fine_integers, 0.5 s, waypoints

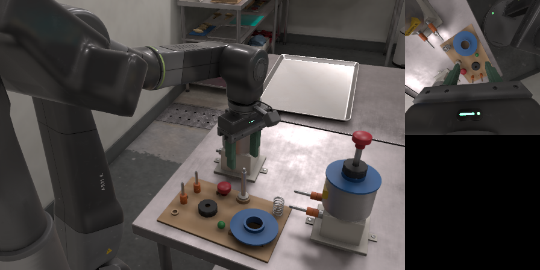R 215 -369 270, 0 0 -100, -34 94 0, 59. Base. Camera -424 -85 791, 80 -24 -55, -31 -95 -4
21507,-36888,26995,5353,-30956,10,5930,0,0,0

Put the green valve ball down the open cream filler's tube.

24817,-34198,15009,9425,-30000,15,3800,0,0,0
